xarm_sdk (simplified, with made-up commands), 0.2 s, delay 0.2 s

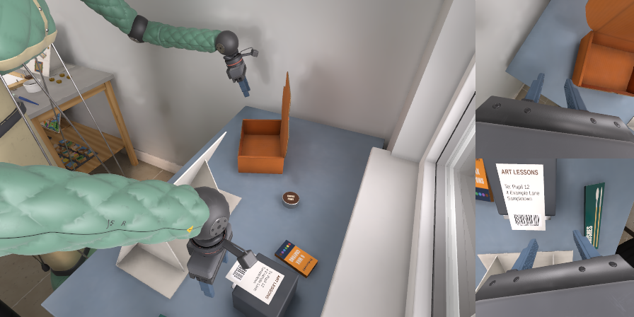R 639 -515 120, 2 0 -100, -37 -93 -1, 70. L 754 259 162, 34 -5 -94, -14 -99 0, 41. Base. Camera 695 -821 700, 1 77 -64, 100 -4 -4
right.set_servo_cartesian([639.5, -514.7, 120.0, -179.6, -1.1, -21.5])
right.set_gripper_position(540)
left.set_servo_cartesian([754.4, 258.8, 162.3, -180.0, -20.1, -8.2])
left.set_gripper_position(313)
base.move(0.0, 0.0, 0.0)

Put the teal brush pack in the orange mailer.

right.set_servo_cartesian([587.3, -598.3, 97.1, -180.2, 0.0, -24.2])
left.set_servo_cartesian([754.7, 259.2, 162.2, -180.0, -20.1, -8.2])
